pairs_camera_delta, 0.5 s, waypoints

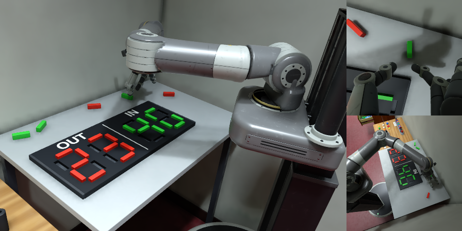R -173 -120 1364, -31 75 59, 44 -43 78, 37, tips 0 -31 176, 30 125 157, 0 29 178, -30 121 160. Camera 1439, 11 -87 -48

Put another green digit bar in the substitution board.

position x=-32 y=-6 z=+41 rotation rx=+2.6 ry=-4.7 rz=+2.9 grip=+1 thumb thumb_x=+0 thumb_y=+0 thumb_z=+1 index index_x=+0 index_y=+0 index_z=+0 middle middle_x=+0 middle_y=+0 middle_z=+0 ring ring_x=+0 ring_y=+4 ring_z=-4
